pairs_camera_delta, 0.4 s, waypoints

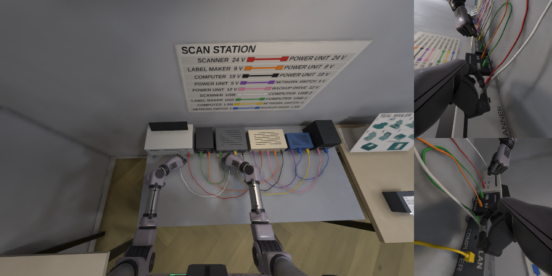R 142 121 890, -2 -32 95, -98 -18 -8, 5, tips 15 33 108, 22 59 110, 5 46 62, -12 44 56, -28 41 51. L -176 132 888, -2 -32 95, -97 24 6, 5, tips 16 -32 108, 22 -59 110, 5 -46 62, -12 -43 55, -28 -41 50. Base. Head 0 66. Camera 934, 0 -41 -91

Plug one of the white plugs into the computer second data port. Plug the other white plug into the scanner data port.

R: position x=-1 y=+2 z=+30 rotation rx=+0.1 ry=-0.4 rz=-1.8 grip=-5 thumb thumb_x=+2 thumb_y=+11 thumb_z=-5 index index_x=-1 index_y=-12 index_z=-7 middle middle_x=+0 middle_y=+0 middle_z=+0 ring ring_x=+0 ring_y=+0 ring_z=+0 little little_x=+0 little_y=+0 little_z=+0 | L: position x=+0 y=+0 z=+31 rotation rx=-0.5 ry=+0.3 rz=+1.9 grip=-5 thumb thumb_x=+2 thumb_y=-11 thumb_z=-5 index index_x=-1 index_y=+13 index_z=-8 middle middle_x=+0 middle_y=+0 middle_z=+0 ring ring_x=+0 ring_y=+0 ring_z=+1 little little_x=+0 little_y=+0 little_z=+0 | base forward=+0 left=+0 turn_left=+0.0
